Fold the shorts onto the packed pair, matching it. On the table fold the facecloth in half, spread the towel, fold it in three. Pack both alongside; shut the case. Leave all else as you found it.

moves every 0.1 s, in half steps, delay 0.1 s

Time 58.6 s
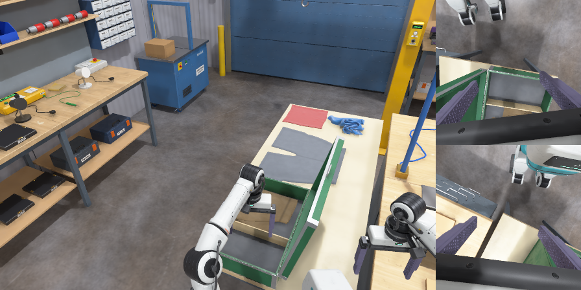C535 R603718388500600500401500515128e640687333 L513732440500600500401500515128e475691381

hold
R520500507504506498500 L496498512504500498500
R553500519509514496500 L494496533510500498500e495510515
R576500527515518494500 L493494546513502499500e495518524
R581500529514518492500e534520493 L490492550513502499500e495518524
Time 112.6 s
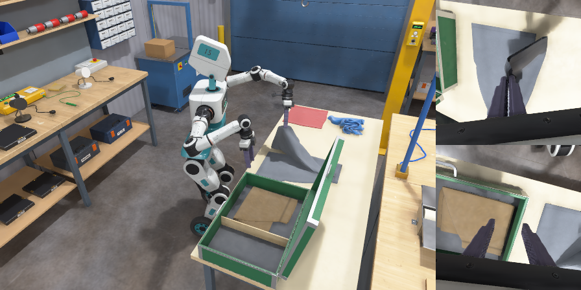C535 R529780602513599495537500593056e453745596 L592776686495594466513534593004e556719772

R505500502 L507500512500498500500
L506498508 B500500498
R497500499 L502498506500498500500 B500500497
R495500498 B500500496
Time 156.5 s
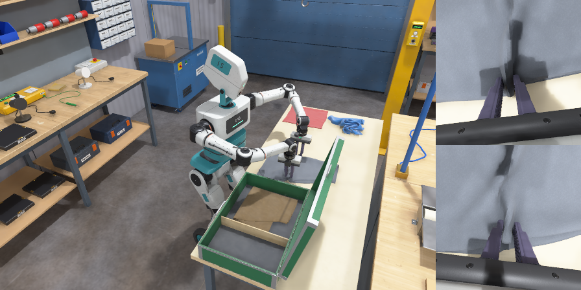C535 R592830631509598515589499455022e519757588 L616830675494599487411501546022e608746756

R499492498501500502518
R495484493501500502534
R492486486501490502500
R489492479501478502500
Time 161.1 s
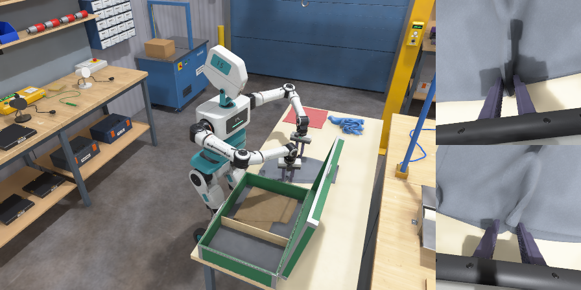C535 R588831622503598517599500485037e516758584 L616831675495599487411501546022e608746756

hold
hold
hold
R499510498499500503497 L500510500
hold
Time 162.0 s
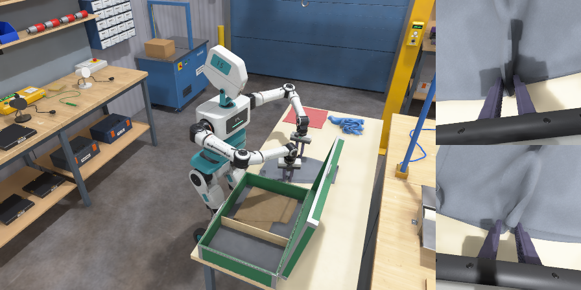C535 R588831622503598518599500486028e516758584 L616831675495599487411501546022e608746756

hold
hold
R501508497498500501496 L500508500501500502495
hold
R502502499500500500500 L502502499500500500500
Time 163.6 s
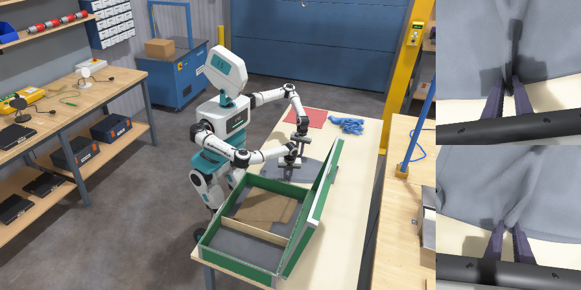C535 R588831623503598517599500485017e516758584 L616830675494599487412501547017e608746756

R502504506
R502504504
R500504500
R500502500500500500491 L500504500500500500491
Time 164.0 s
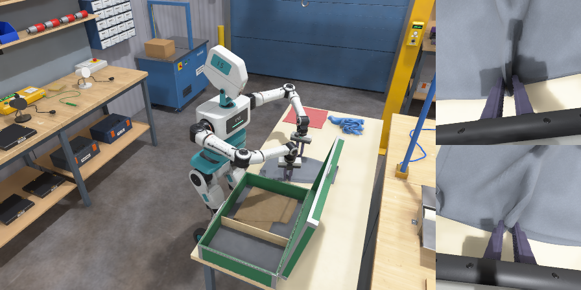C535 R588831624503598517599500485017e517758585 L616830675494599487412501547017e608746756

R500502500500500500491 L500504500500500500491
R500502500500500500491 L499504503501500502491
L499504503501500502495
L499504503500500500495
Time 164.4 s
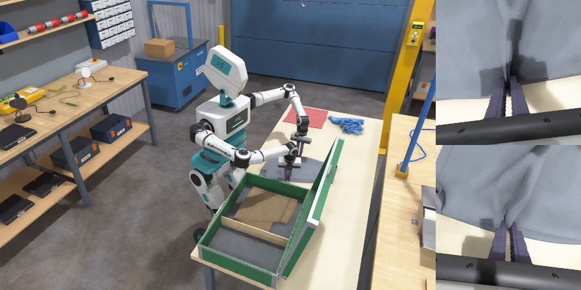C535 R588831624503598517599500485008e517758585 L616830675494599487412501547008e608746756

hold
hold
hold
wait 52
R500486500500506500500 L498490501503500501500
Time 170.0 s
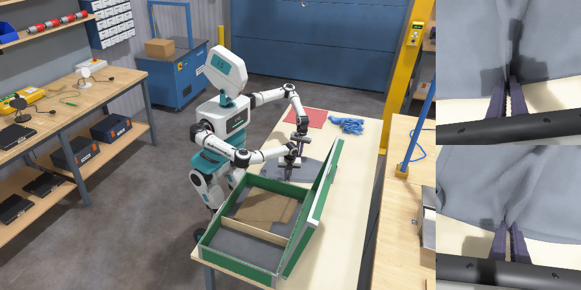C535 R588831624503598517599500485008e517758585 L616830675495599486412502547008e608746756

R500470500498514501500 L498474501503500503500
R502462499498516501495 L500464500
R502460499500516500500 L500462500503498501500
R501462497500514500500 L500464500
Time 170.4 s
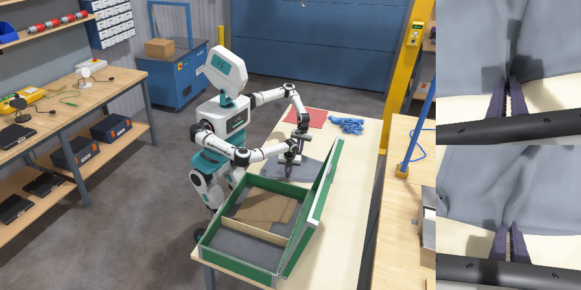C535 R588825624504599516597500476007e516755584 L616825675493599488411500546008e608745756

R499464498501512502500 L500464500
R499464498501512502500 L500466500
R501464497500512500500 L500466500
R501466497500510500500 L500464500
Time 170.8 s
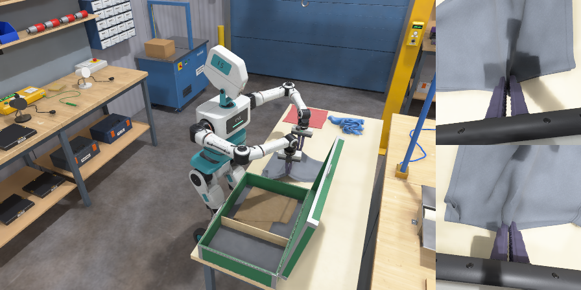C535 R588817624505599516594500467004e516751583 L616817675494599488411499546008e608743757

R501464497500510500500 L498466501
R500464500500512500500 L500466500
R500468500500512500500 L500468500
R500480500 L500480500
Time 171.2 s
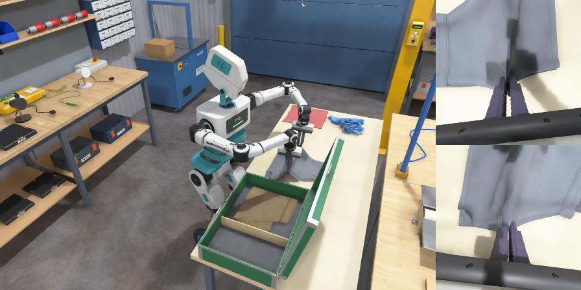C535 R589809624507599516591500459004e515747582 L616809675493599488411500546008e607742757

hold
hold
hold
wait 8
R500492500e500492500 L500492500e499488503
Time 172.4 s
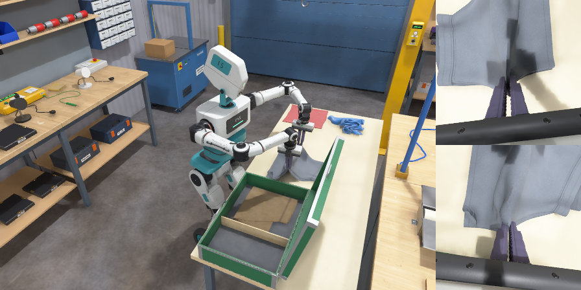C535 R589807624507599516591500458004e515746582 L616808675493599489411499546008e607741757

R500476500e500476500 L500476500e500472500
R500460500e500460500 L500460500500502500500e500458500
R499452498e500452500 L500452500e500452500
R499450498e500452500 L500450500e500454500
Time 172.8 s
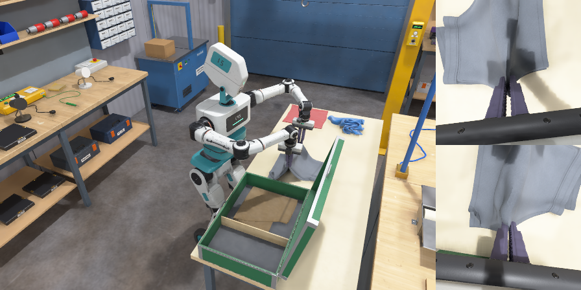C535 R589802624507598516591500458004e515741582 L616803675493599489411499546008e607736757

R500454500e500456500 L500454500e500456500
R500466500e500462500 L500466500e500460500
R500484500 L500484500
L500496500
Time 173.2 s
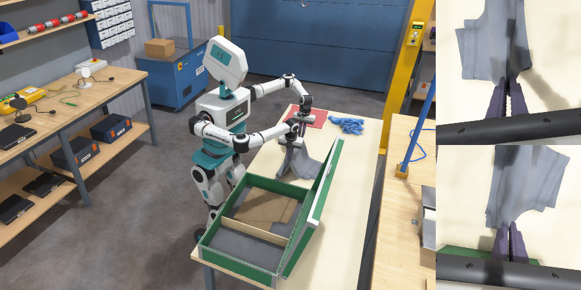C535 R589793623507599516591500458004e515731582 L616793675493599489411499546008e607726757

hold
hold
hold
hold
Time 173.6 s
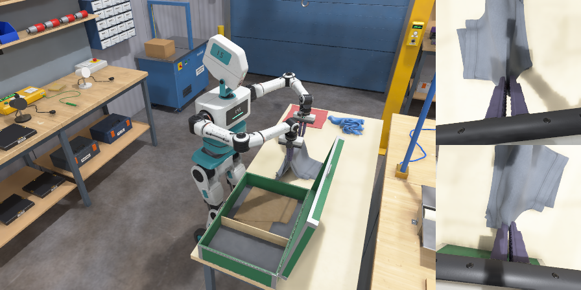C535 R589793623507599516591500458004e515731582 L615793675493599489411499546008e607726757

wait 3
R499476498500502500500 L500476500
R499452498498502501500 L497452499
R497444499498502501500 L497442499
R498446501498502501500 L499444498
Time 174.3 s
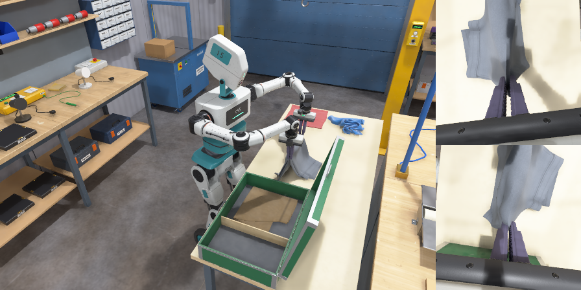C535 R589788623507599515590500457004e515728582 L615788675493599488411500546008e607725757

R499446498498502501500 L499446498
R499444498498502501500 L499446498
R499444498 L499444498498500501500
R497446497498502501500 L497444499
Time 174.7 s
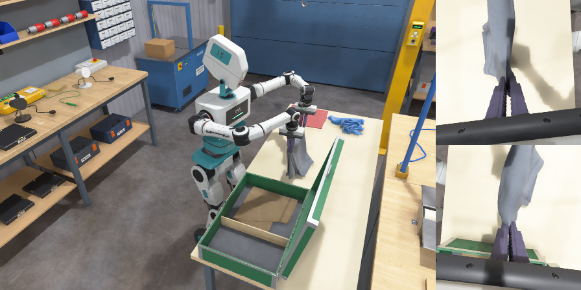C535 R588776623507599514590500456004e516721584 L615776674493599488411499546008e607722755

R497446499498504501500 L497446499
R499446498 L499446498e500474489
R499446498498502501500 L499446498
R498446496 L498444496499500498500
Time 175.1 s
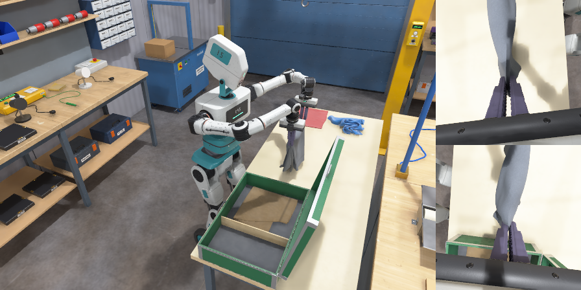C535 R588764622507599513589500454004e516715586 L615764674493599488411500546008e607717754

R495446489497502497500 L495446489498500496500
R490446480495502493500 L490446480497500493500
R487444475497500493500 L488444477496500491500
R486444476497500493500 L486444477496500491500
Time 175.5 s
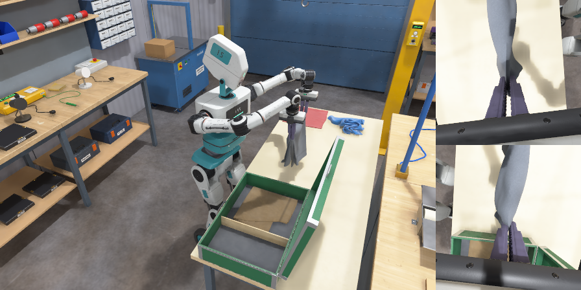C535 R587752620509599510588497453004e514709587 L614752672496599486411503546008e608713750

R488446477497500493500 L488446477495500493500
R489446479494500492500 L488446477495500493500
R489446479494500492500 L488446477494500492500
R487450475494500492500 L487450475496500491500e493466479
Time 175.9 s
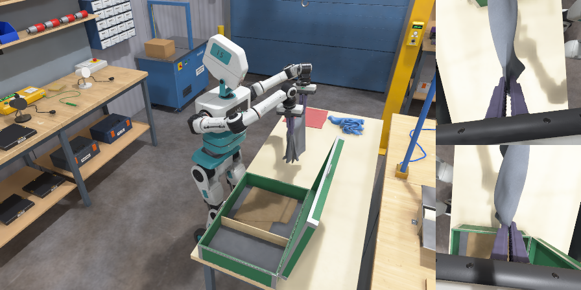C535 R584740615515599508588490454004e510703585 L611740667502599483411509545008e607707745

R485468463495502493500 L487468464497500493500
R483488449496502495500 L486488450497500493500
R484498441496500495500 L484498441495500493500
R484500441496500495500 L484498441496500495500
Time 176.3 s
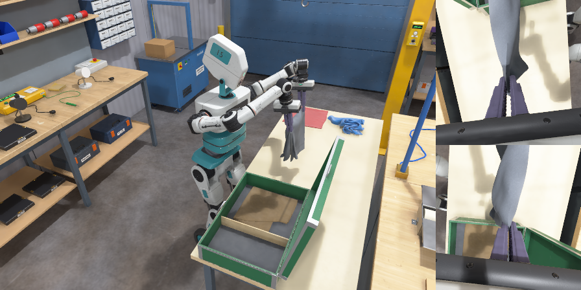C535 R581733607520598504587484454004e504700581 L608733659508598481412516545008e607701739

R483498444496502495500 L483498444496500495500
R483498444494500496500 L483498444495500493500
R483498442494500496500 L484498441495502493500
R483498442496502495500 L485498443498502494500
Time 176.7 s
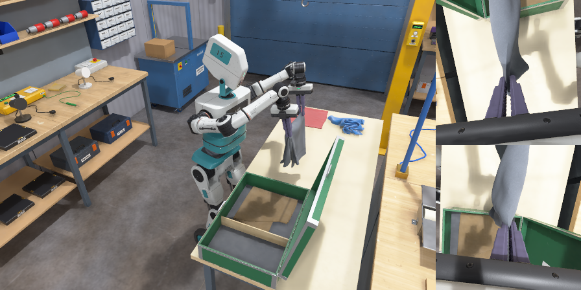C535 R577733595524597501587479455004e497702575 L605733646511597478413520544008e607698729

R483498444496502495500 L485496443498500494500e490480454
R483496444494500496500 L483498444495500493500e488480455
R483496442494500496500 L483498444495500493500e488484455
R483498442496502495500 L483498444495500493500
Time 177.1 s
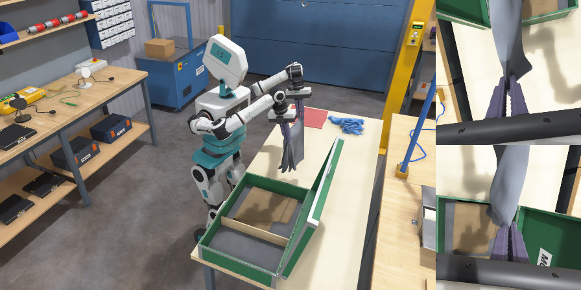C535 R574732582527596497586475455004e491703570 L601733634515596477414524545008e605694719

R483500444496502495500 L483496442495500493500
R483498444494500496500 L484496441495500493500
R483496444494500496500 L485498443497500493500
R483498442493502494500 L483498444498500494500
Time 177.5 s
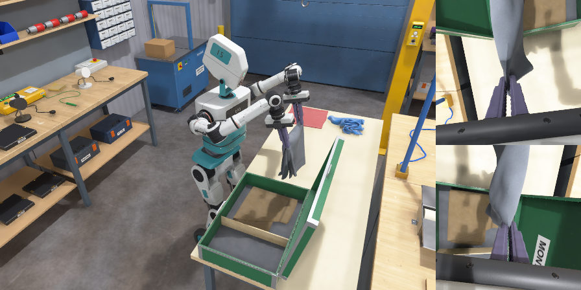C535 R570732571530595495585471455004e485705566 L598732623519595475415529544008e601691708

R484498441495502493500 L483498444496500495500
R485498443496500495500 L485498443495500493500
R487498443494500496500 L487500443495500493500
R489502442494502496500 L489500442495500493500
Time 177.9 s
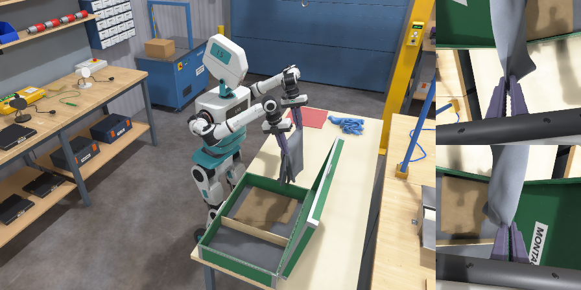C535 R566732557533594491583466456004e479706564 L594732609523593473416533543008e597690697

R490502439494502496500 L491502441
R491502441494502496500 L493502440498502494500
R491504441494502496500 L493504440497502493500
R491504441494502496500 L491502441495500493500
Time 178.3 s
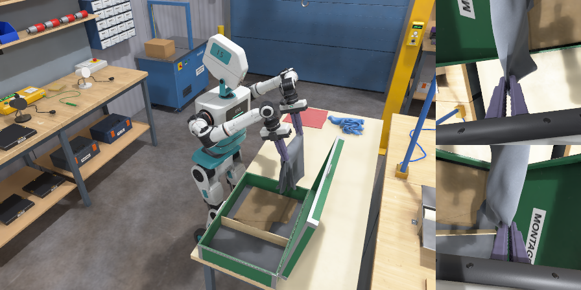C535 R564732544536592487582462457004e476708562 L592733596526592471417537543008e591690686

R491502441494502496500 L491502441495500493500
R491502441494502496500 L492502443495500493500
R490502439494502496500 L493502440495500493500
R490502439494502496500 L491502441496500495500
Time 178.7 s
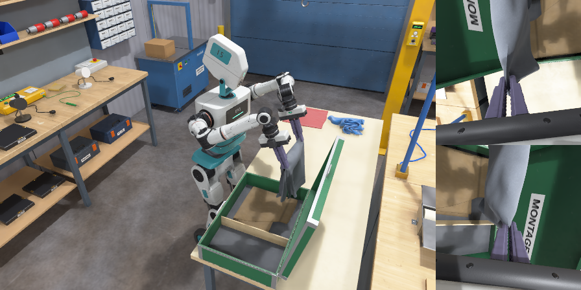C535 R562733531538591483581459458004e474709561 L590734583530590469419541542008e583692675

R491502441494502496500 L491502441498500494500
R490502446494502496500 L492502445497500493500
R494500466 L494500466
hold
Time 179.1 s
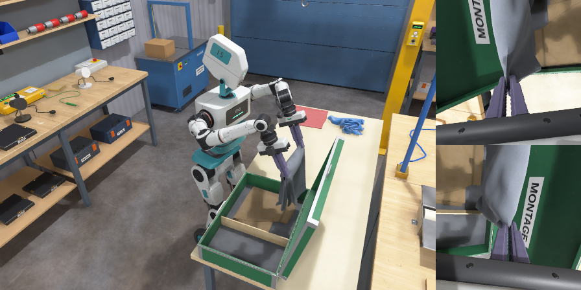C535 R560734518540589480579455458004e474710561 L587734570532589468420544541008e570696664

R503498503497500499500
R502498504
L500498500
hold
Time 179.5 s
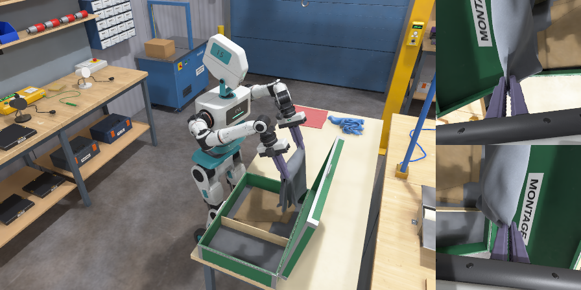C535 R560734517540589478579454459004e473710561 L588734569533588467421545541008e569696663

hold
hold
hold
hold
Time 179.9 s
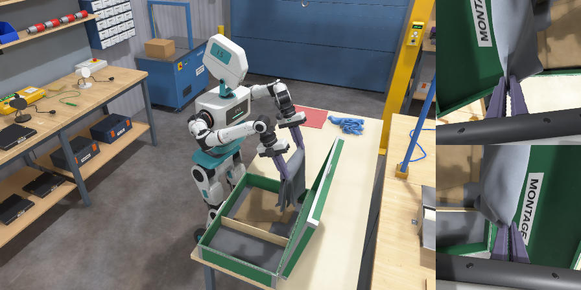C535 R560734517540589478579454459004e473710561 L587734569533588467421545541008e569696663

hold
hold
hold
hold
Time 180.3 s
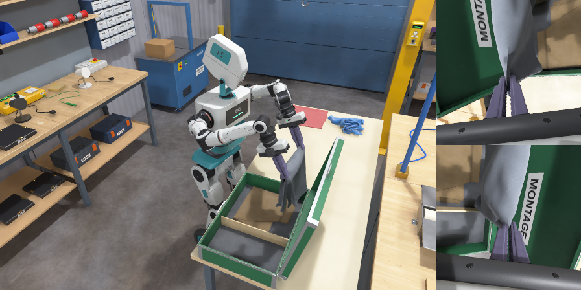C535 R560734517540589478579454459004e473710561 L587734569533588467421545541008e569696663

hold
hold
hold
hold
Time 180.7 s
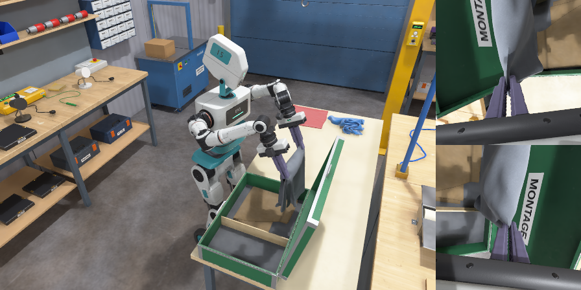C535 R560734517540589478579454459004e473710561 L587734569533588467421545541008e569696663

hold
hold
hold
R502514499 L502514499
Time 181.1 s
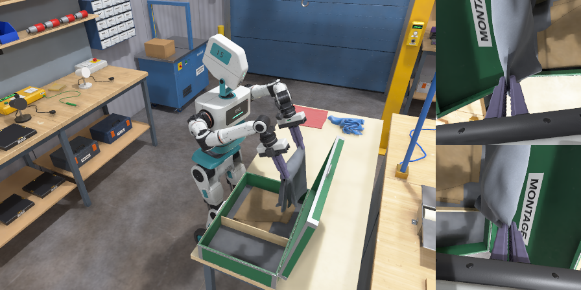C535 R560734517540589478579454459004e473710561 L587734569533588467421545541008e569696663

R506528498500500500500 L504528498500500500500
R507536495503500501500 L506534498
R507534495 L506534498
R506532500 L506534498501500502500
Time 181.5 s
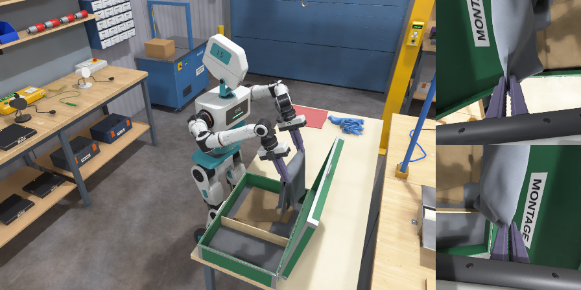C535 R561739517540589479579455459004e473713560 L588739568533589467420545541008e572698663

R506532500501500502500 L506532498
R506534498 L506532498
R506534498 L506534498
R506534498500500500500 L504534498
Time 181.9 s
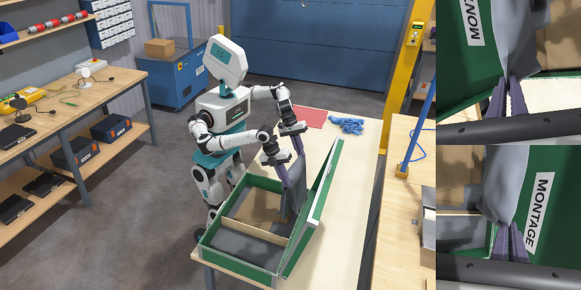C535 R562747516539590480580456458004e474716560 L589747568532589468420544541008e574701663

R506532498501500502500 L504532498501500502500
R506534498 L506532498
R506534498 L506532498
R500532500501500502500 L498532501501500502500
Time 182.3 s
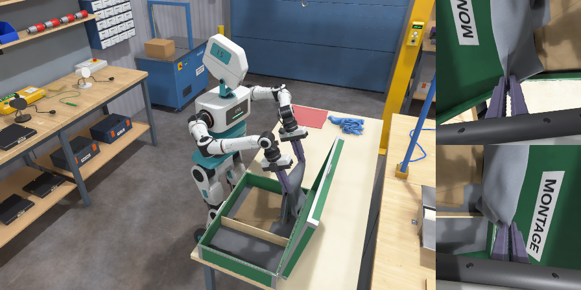C535 R563754516538591481580458458004e474719559 L590754567531590468420543541008e576705663

R493528503 L493528503
R490526506501500502500 L490526506501500502500
R490526506501500502500 L490528506501500502500
R492526506503500503500 L492528506501500502500
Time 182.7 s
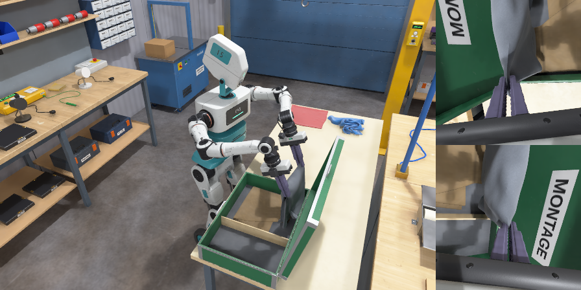C535 R562761516536591481581459458004e472722558 L589761568530590469419541542008e579707663

R491528504 L492526506502500504500
R487526505501500502500 L487524505
R484522509501500502500 L482522508501500502500
R482520509502500504500 L482520509501500502500
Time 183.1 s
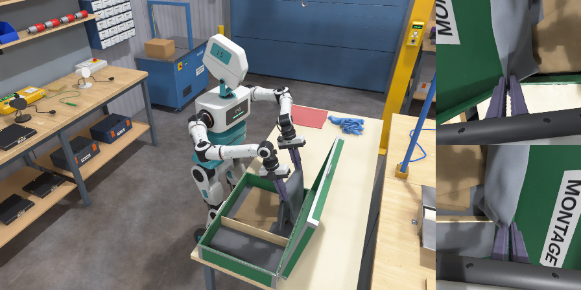C535 R560767517535592482582461457004e470725558 L587767569528591470418539542008e580709663

R482520509502500504500 L483520511502500504500
R482520509502500504500 L484520509502500504500
R482520509502500504500 L484520509502500504500
R482520509 L482520509
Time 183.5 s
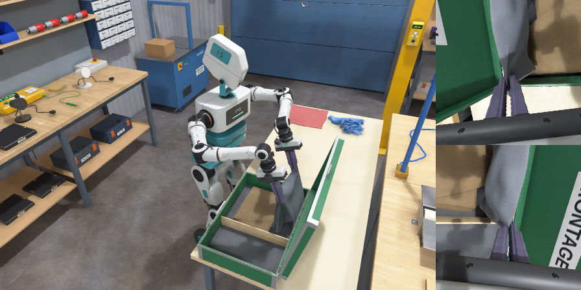C535 R557772519532593483583464457004e466727557 L583772571526592471417537542008e582710664

R482520509503500503500 L482520509502500504500
R479522511 L478522509e500500500
R477524512501500502500e475502497 L476524510
R476524510501500502500 L475522513503500501500
